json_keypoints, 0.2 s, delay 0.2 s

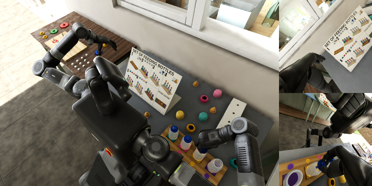R 221 -351 180, 0 1 -100, -64 77 1, 9, tips 15 35 125, 23 61 125, 6 58 125, -10 43 56, -22 41 51. L 329 433 293, 0 -1 -100, -94 34 0, 96, tips 15 12 123, 21 -106 124, 4 -106 125, -13 -107 122, -28 -104 102. Base. Camera -105 -338 974, 38 45 -81, 67 -74 -10
{"right": {"points": [221.5, -351.7, 300.1, 230.4, -362.2, 180.0, 211.5, -339.6, 180.3], "thumb": [15.1, 34.9, 124.5], "index": [23.3, 60.9, 125.1], "middle": [6.0, 57.8, 125.1], "ring": [-9.9, 43.1, 55.7], "little": [-21.7, 41.4, 50.7]}, "left": {"points": [328.7, 433.2, 413.3, 274.5, 452.2, 293.1, 383.6, 413.0, 293.6], "thumb": [15.1, 12.0, 123.1], "index": [21.1, -105.7, 124.2], "middle": [4.0, -106.2, 125.3], "ring": [-12.5, -106.9, 121.5], "little": [-28.1, -104.4, 102.2]}, "base": [0.0, 0.0, 0.000]}

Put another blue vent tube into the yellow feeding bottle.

{"right": {"points": [220.6, -351.8, 286.4, 226.7, -358.5, 166.4, 213.9, -343.2, 166.5], "thumb": [16.3, 50.7, 119.9], "index": [22.0, 52.9, 122.4], "middle": [5.5, 51.3, 122.7], "ring": [-10.0, 43.3, 55.5], "little": [-21.3, 41.4, 50.7]}, "left": {"points": [328.4, 433.3, 413.4, 274.2, 452.2, 293.1, 383.4, 413.0, 293.7]}}
